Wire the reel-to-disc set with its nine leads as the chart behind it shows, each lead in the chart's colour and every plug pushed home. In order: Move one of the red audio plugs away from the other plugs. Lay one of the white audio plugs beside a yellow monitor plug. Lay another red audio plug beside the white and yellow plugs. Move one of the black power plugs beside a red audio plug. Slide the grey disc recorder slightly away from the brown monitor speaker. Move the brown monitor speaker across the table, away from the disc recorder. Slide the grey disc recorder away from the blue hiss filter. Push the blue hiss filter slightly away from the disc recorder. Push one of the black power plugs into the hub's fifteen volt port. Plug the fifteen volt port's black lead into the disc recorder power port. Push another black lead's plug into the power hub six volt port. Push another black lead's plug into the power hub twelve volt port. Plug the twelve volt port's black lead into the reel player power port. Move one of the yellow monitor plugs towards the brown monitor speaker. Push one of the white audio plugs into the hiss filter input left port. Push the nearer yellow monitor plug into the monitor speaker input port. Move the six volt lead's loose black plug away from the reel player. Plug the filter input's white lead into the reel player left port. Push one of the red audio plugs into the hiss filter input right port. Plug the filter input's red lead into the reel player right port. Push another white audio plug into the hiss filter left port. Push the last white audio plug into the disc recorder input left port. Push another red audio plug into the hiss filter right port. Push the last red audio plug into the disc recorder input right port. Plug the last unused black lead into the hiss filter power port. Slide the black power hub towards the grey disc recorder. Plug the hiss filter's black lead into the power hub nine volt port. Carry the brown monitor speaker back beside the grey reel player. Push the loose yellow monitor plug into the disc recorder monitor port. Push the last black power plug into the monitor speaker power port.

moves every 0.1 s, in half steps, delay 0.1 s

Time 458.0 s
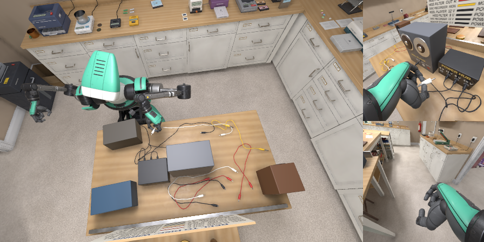C565 R257741368543587477452500412014t517526606i517568608m507543574r490540566l479539559e253769448 L446732339483590460408500538000t519464606i519442608m506455562r490457556l478458551e492731410

B501490500
B501495500
hold
hold
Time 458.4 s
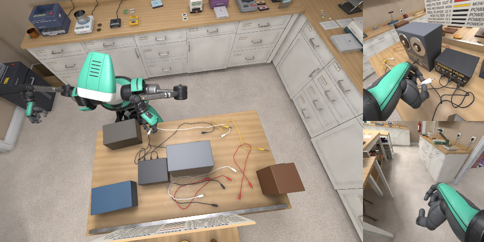C565 R252741367543587477452500412014t517526606i517568608m507543574r490540566l479539559e248769447 L441732338483590460408500538000t519464606i519442608m506455562r490457556l478458551e487731409

hold
hold
hold
hold
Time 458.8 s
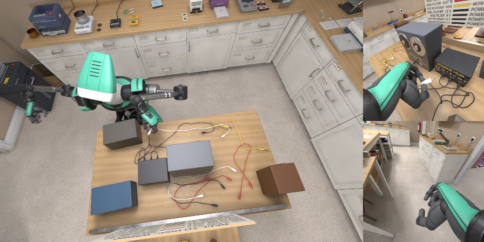C565 R252741367542588477452500412014t517526606i517568608m507543574r490540566l479539559e248769447 L441732337483590460408500538000t519464606i519442608m506455562r490457556l478458551e487731409

hold
hold
hold
hold
